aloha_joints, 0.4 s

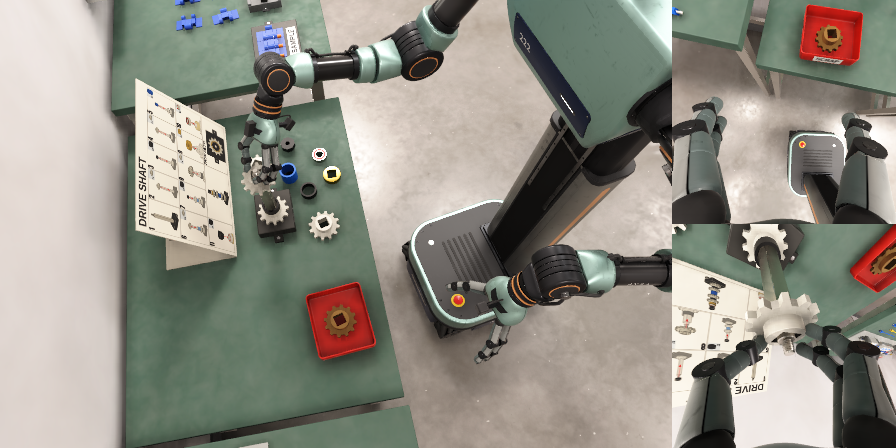R joints 23 6 83 28 -77 -114, 646 -187 238, 47 38 -80, -44 88 16, 35, tips 0 -27 145, 12 30 147, -12 21 145. L joints -39 24 138 9 -67 109, 330 280 203, 50 0 -87, 0 -100 0, 126, tips 0 75 145, 12 -74 147, -12 -74 147. Torso joints 858. Base. Camera 578 391 1155, -7 -39 -92, -94 32 -7
[-0.687, 0.416, 2.414, 0.156, -1.178, 1.901, 1.00, 0.000, 0.075, 0.145, 0.012, -0.074, 0.147, -0.012, -0.074, 0.147, 0.407, 0.098, 1.450, 0.497, -1.350, -1.984, 0.28, 0.000, -0.027, 0.145, 0.012, 0.030, 0.147, -0.012, 0.021, 0.145, 0.858, 0.000, 0.000, 0.000]

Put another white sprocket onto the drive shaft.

[-0.685, 0.416, 2.412, 0.157, -1.179, 1.901, 1.00, 0.000, 0.075, 0.145, 0.012, -0.074, 0.147, -0.012, -0.074, 0.147, 0.389, 0.085, 1.258, 0.516, -1.163, -2.087, 0.16, 0.000, -0.020, 0.144, 0.012, 0.019, 0.145, -0.012, 0.021, 0.145, 0.858, 0.000, 0.000, 0.000]
